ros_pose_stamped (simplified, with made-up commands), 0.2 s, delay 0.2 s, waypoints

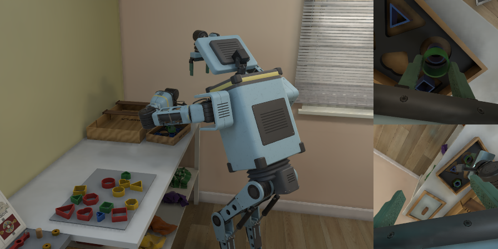R 432 20 411, 0 0 -100, 0 100 0, 110. L 497 179 80, 0 0 -100, -87 49 0, 44. Base. Camera -1164 1330 841, 75 -57 -35, -60 -80 1
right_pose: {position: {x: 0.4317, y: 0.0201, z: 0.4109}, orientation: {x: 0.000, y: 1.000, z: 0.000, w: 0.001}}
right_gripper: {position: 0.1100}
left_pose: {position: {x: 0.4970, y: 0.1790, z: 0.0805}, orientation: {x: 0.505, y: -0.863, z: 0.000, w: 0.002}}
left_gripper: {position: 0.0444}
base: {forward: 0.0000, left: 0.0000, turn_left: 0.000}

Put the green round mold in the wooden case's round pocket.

right_pose: {position: {x: 0.4310, y: 0.0203, z: 0.4119}, orientation: {x: 0.000, y: 1.000, z: 0.000, w: 0.000}}
left_pose: {position: {x: 0.4965, y: 0.1785, z: 0.0764}, orientation: {x: 0.505, y: -0.863, z: 0.002, w: 0.002}}
left_gripper: {position: 0.0394}
base: {forward: 0.0001, left: -0.0001, turn_left: 0.000}
